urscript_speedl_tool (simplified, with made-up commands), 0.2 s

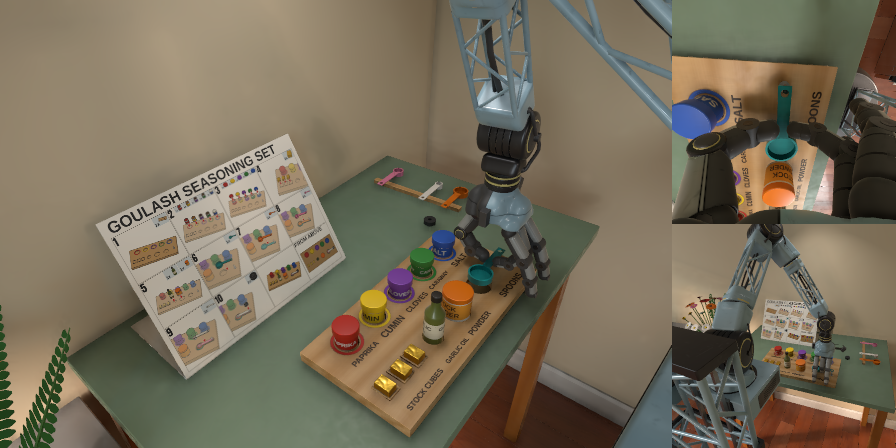R 280 627 739, 3 100 -2, 76 -4 -65, 8, tips 0 -18 158, 30 94 176, 0 14 161, -30 95 176. Camera 686, -3 58 82, 100 5 0

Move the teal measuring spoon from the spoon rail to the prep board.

speedl(in_tool([0.000, -0.003, 0.035, 0.00, 0.00, -0.02]), a=5)
rq_move(255)
set_thumb([0.000, 0.000, 0.000])
set_index([0.000, 0.000, 0.000])
set_middle([0.000, 0.000, 0.000])
set_ring([0.000, 0.000, 0.000])
